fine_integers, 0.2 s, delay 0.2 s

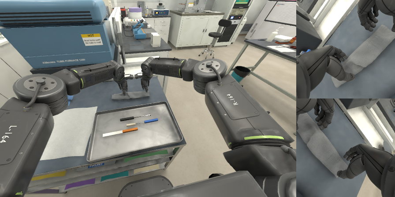R 653 -96 51, -29 -5 -96, 94 17 -29, 43, tips 12 12 105, 18 68 105, 3 67 105, -11 68 103, -23 70 92. L 652 43 51, -29 4 -96, -95 14 29, 52, tips 12 -7 105, 18 -71 106, 3 -72 106, -10 -72 103, -23 -73 92. Base. Camera 134 -15 506, 68 -13 -72, -19 -98 0
65329,-9566,5104,-18858,-22473,3382,4322,1239,1168,10461,1756,6751,10516,307,6750,10537,-1072,6799,10258,-2343,7014,9231,65226,4269,5104,19168,-22162,-3326,5161,1237,-729,10479,1781,-7146,10575,292,-7153,10555,-1038,-7199,10254,-2299,-7289,9201,0,0,0

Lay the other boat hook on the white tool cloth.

61372,-11554,7764,-20213,-22752,1761,4796,1236,917,10460,1756,7007,10515,307,7054,10537,-1072,6949,10256,-2341,7155,9128,63048,9636,7866,20353,-22566,-1739,5368,1242,-597,10476,1781,-7174,10573,294,-7256,10554,-1035,-7298,10250,-2299,-7484,9196,6,1,1
